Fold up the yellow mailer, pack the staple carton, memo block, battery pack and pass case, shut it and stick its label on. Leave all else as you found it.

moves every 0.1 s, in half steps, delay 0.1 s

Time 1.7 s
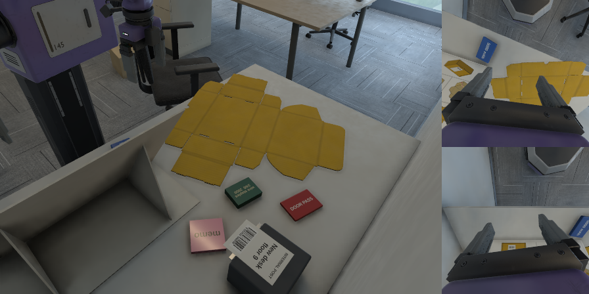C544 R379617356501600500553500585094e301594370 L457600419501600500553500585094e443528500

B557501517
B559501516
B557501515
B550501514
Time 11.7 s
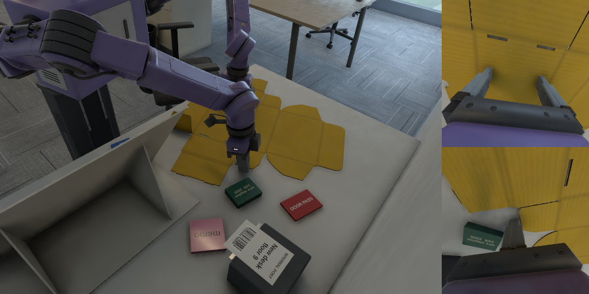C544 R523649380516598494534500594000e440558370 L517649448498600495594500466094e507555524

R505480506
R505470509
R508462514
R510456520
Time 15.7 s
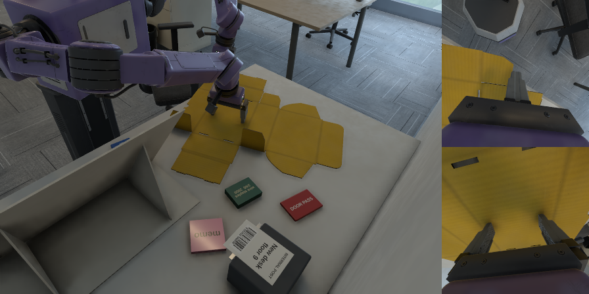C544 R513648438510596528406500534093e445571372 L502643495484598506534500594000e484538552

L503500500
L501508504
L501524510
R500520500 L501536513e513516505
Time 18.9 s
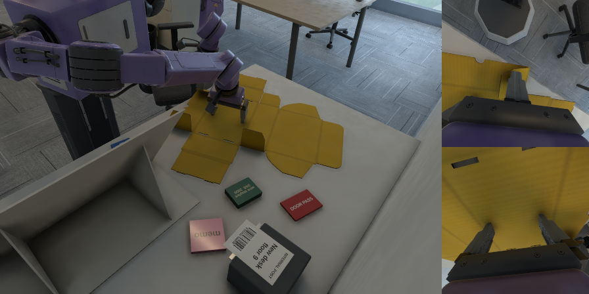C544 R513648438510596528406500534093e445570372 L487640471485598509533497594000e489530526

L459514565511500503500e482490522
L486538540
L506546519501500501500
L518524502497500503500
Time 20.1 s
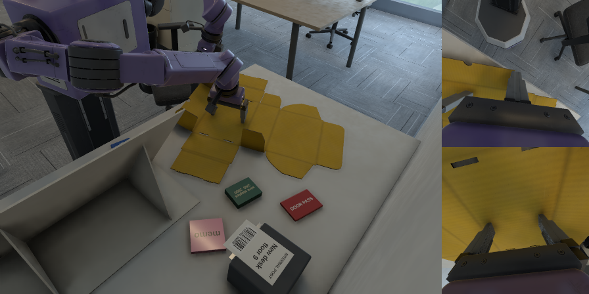C544 R513648438510596528406500535093e445571372 L490632479480598507534500594000e483530541

L568486476501500504500
L566494477503500506500
L566504477504500507500e535520468
L562514479504500507500
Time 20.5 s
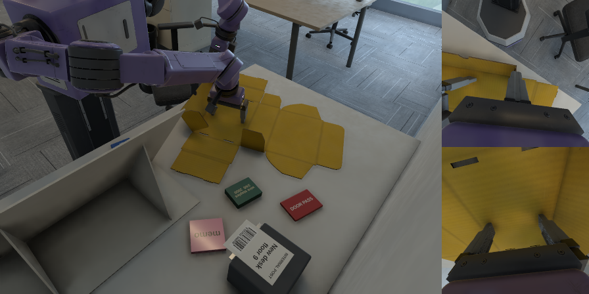C544 R513648438510596528406500535093e445571372 L501628475477597508534500594000e486531537

L556522481502500509500
L542524486
L524522491501500504500
hold
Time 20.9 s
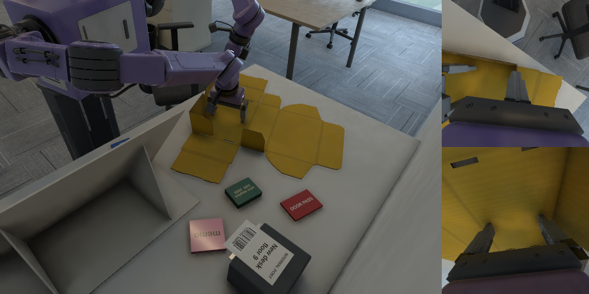C544 R513648438510596528406500535093e445571372 L509629472474596509533500594000e491535532

hold
hold
L519494494
L543480485
L580476475
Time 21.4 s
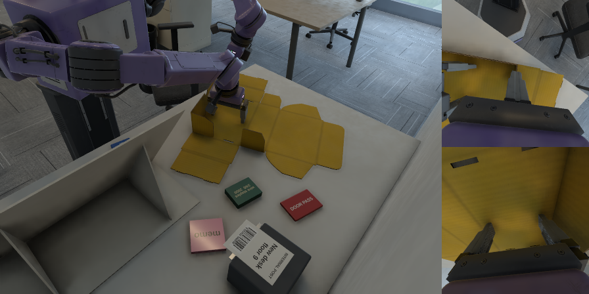C544 R513648438510596528406500535093e445571372 L510630471473596509534500594000e492535531

L606486473500500497500e530524459
L628514494494500481500
L642538519486502461500
L651554540480502445500
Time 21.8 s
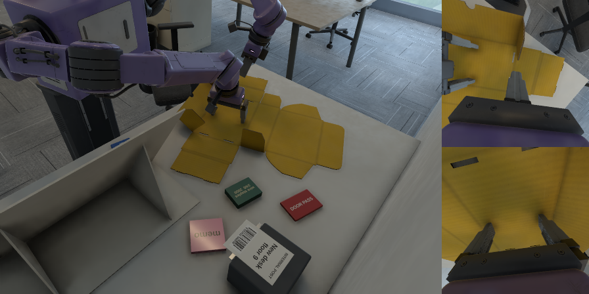C544 R513648438510596528406500535093e445571372 L523626468474596509533500594000e496538525

L651562546478502441500e511530553
L627582538482502448500e518538538
L594600528486502461500
L553588514491502476500
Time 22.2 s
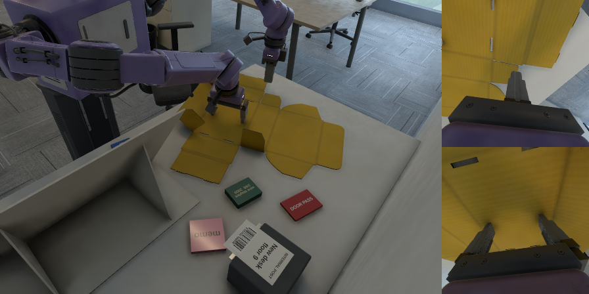C544 R513648438510596528406500535093e445571372 L551637475506600498534500594000e499544532

L525558504
L506528492
L498512486
L496500487
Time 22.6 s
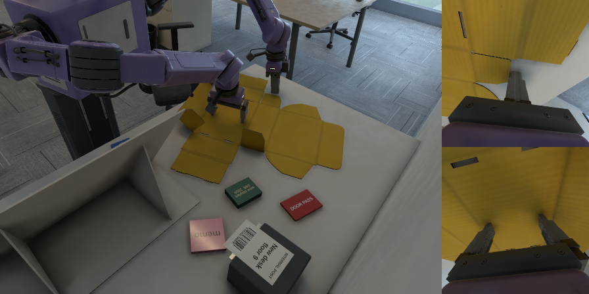C544 R513648438510596528406500535093e445570372 L557648476516599494535500594000e502548532

L499490490
L499480490
L498470489
L496462484
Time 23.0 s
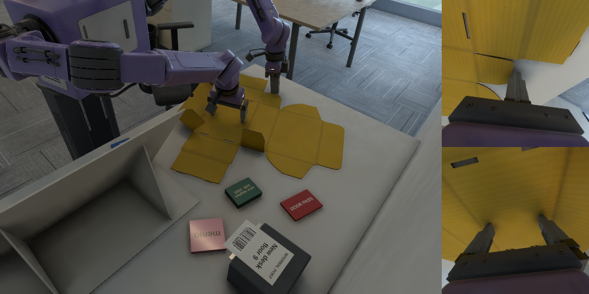C544 R513648438510596527406500535093e445570372 L557647475517598494535500594000e501547531

L494456479e489484502
L491454470e490484498
L489456461e489482491
L485460454e491482481
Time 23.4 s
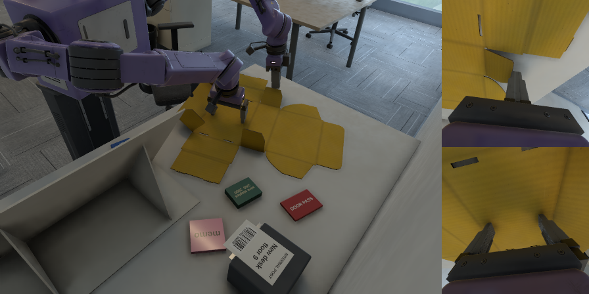C544 R513648438510596527406500535093e445570372 L556640473517598494535499594000e499544531

L482468445e494484473
L477480434e497486462
L473494424e501490450
L472516420e507498439
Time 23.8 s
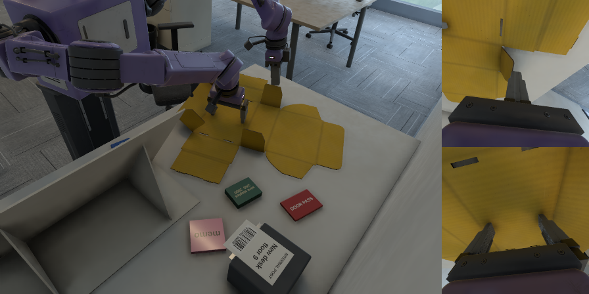C544 R513648438510596527406500535093e445571372 L553632465517598494535500594000e498541527

L475528420e508506435
L476544430e511514438
L481558441
L488566460
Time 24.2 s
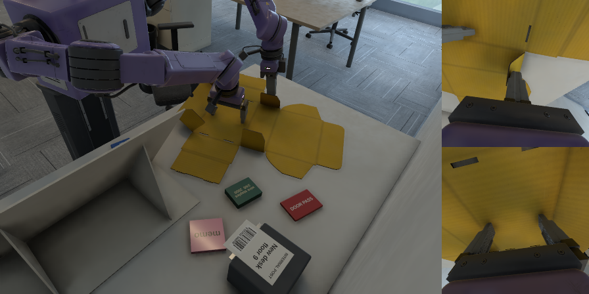C544 R513648438510596528406500535093e445571372 L548636451517598494535500594000e499541516

L494566473
L499548487
L504522496
L524478505
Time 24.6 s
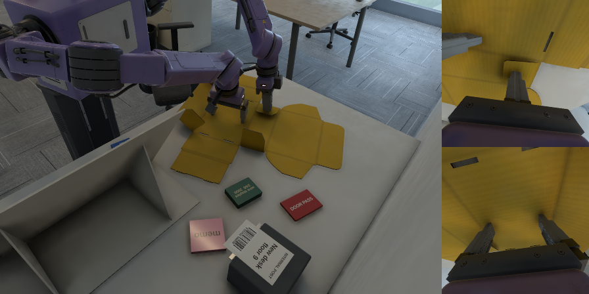C544 R513648438510596528406500535093e445571372 L546646446516598494535500594000e501545508

L549450512
L586442516499500496500e509510524
L605458520497500494500e518526516
L591500522e522536507
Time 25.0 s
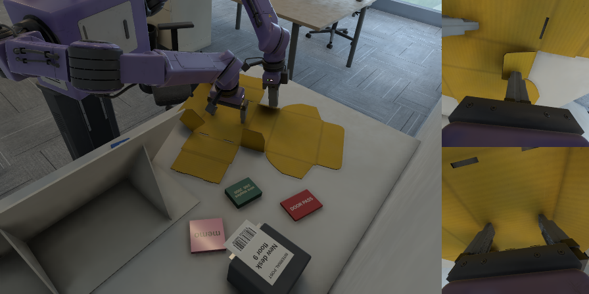C544 R513648438510596528406500535093e445571372 L551641447517598494535500594000e502545511

L560530521e520534501
L523546517e513524502
L499540514e504510504
L483510511e495490513
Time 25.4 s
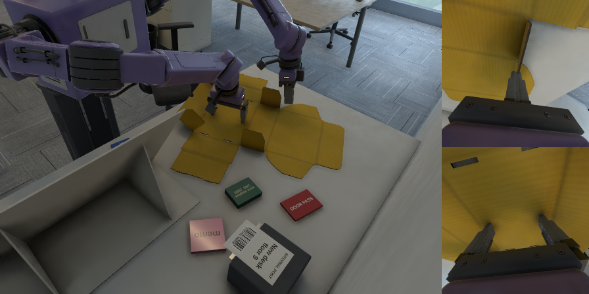C544 R513648438510596528406500535093e445570372 L564642451519598493535500594000e505551512

L474476510e485470522
L473454512e479460527
L468448513e476458527
L464452514e473460530
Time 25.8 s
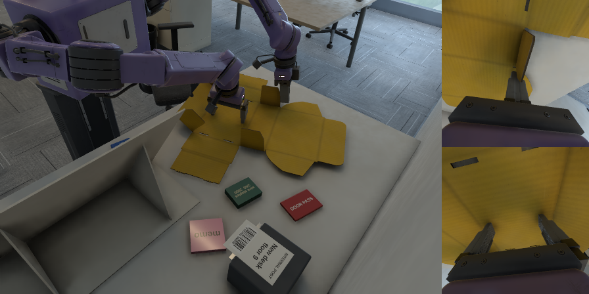C544 R513648438510596528406500535093e445570372 L561640453519598492535500594000e503548515

L455458517e472460531
L447466519501500501500e470462533
L443474520e470464533
L441484522500500500500e470466533
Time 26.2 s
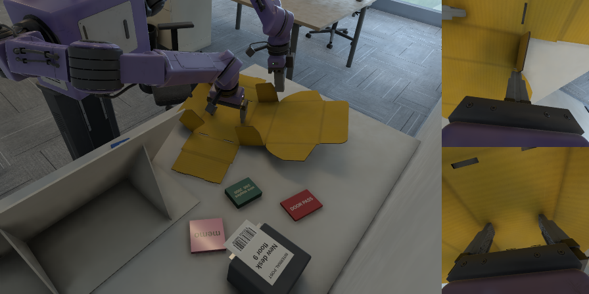C544 R513648438510596528406500534093e445571372 L554631455521598492535500594000e498540520

L440494523500498500500e469468531
L440504523499500496500
L442514523499500496500
L447522522497500494500
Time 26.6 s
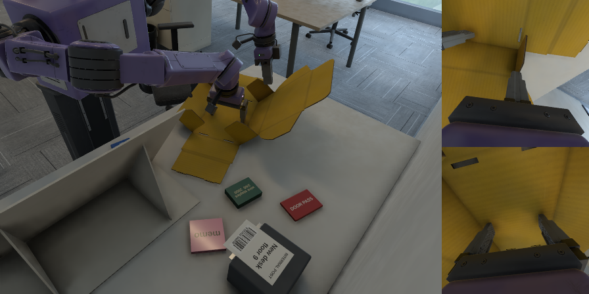C544 R513648438510596528406500534093e445571372 L544627459523597491535500594000e493534526

L455530519499500496500
L471528513
L488524508500498500500
hold
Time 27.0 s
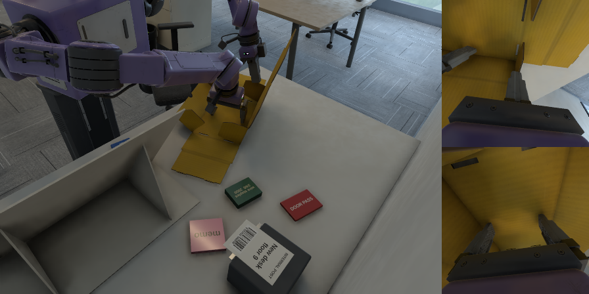C544 R513648438510596528406500534093e445571372 L535629462528596490535500594000e487529528

hold
hold
R485478489491500502468
R467438476484500506500
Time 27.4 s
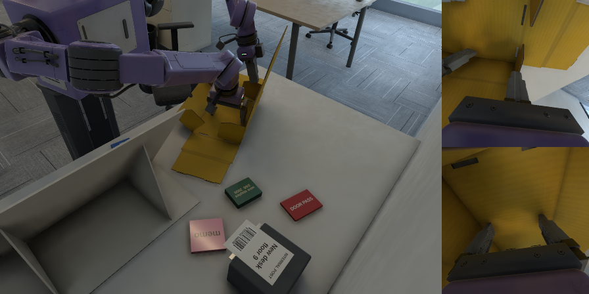C544 R513648438510596528406500534093e445571372 L534629462528596490535500594000e487529528

R453398467480500508500e467416487
R444386459477498508500e457412485
R430404445476498509500e447420478
R417426430474500510500e436426469
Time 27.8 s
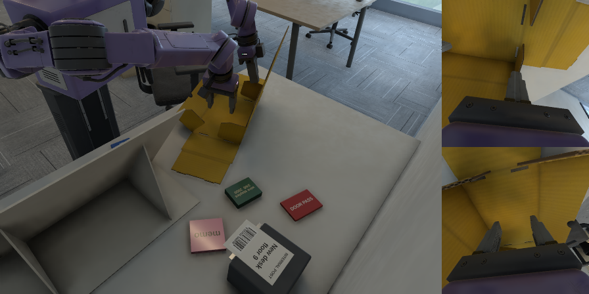C544 R505634433507598518406500533061e440559370 L535629462527596490535500594000e487529528

R406450418475500512500e428438460
R404466417477500510500e427448459
R433498439e453474470
R467526467491500505500e482498484
